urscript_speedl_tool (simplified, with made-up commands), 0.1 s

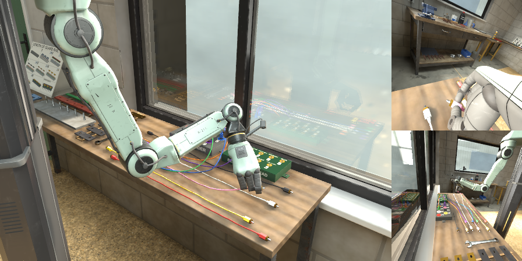R 197 670 936, 28 96 -6, -2 -6 -100, 0, tips 22 41 129, 25 68 131, 8 53 78, -14 51 69. Base. Camera 742, 0 44 90, 100 0 0

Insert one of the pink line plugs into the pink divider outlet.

speedl(in_tool([-0.038, -0.144, -0.141, 0.21, -0.40, -1.39]), a=5)
rq_move(255)
set_thumb([0.000, 0.000, 0.000])
set_index([0.000, 0.000, 0.000])
set_middle([0.000, 0.000, 0.000])
set_ring([0.000, 0.000, 0.000])
set_base([0.000, 0.000, 0.00])
